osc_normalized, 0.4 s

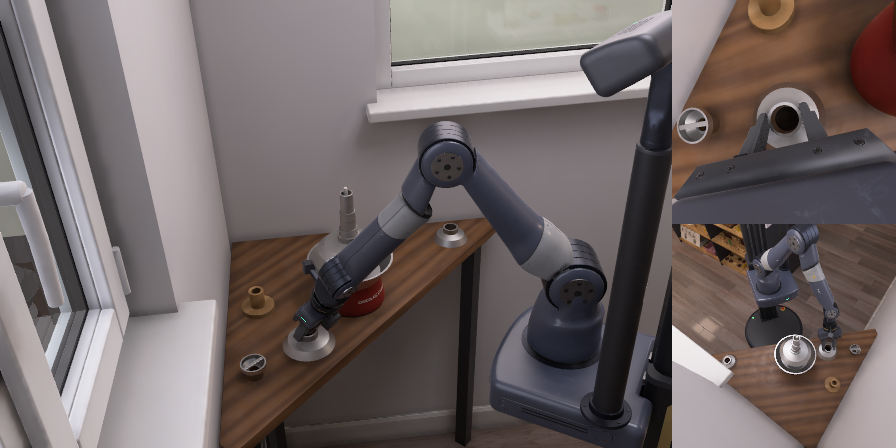R 577 176 44, 49 -10 -87, -20 -98 0, 45. Camera -154 1199 1102, 45 -72 -53, -87 -49 -6

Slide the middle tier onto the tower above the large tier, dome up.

[-0.016, -0.009, 0.468, 0.000, 0.000, 0.000, 0.37]
